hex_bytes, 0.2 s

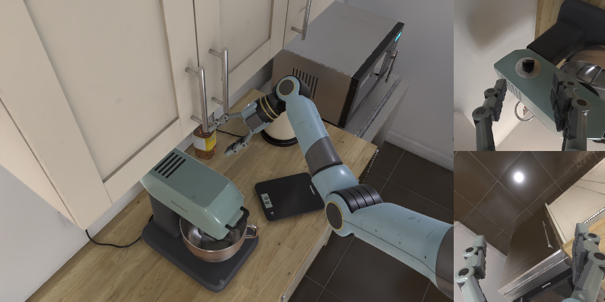R 730 864 758, 0 100 0, -98 0 -21, 104. L -25 766 686, -78 62 -11, 60 67 -45, 61. Camera 1093, -1 76 64, 100 1 0

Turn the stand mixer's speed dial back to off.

8008008008008008000008087F78E3800800800736
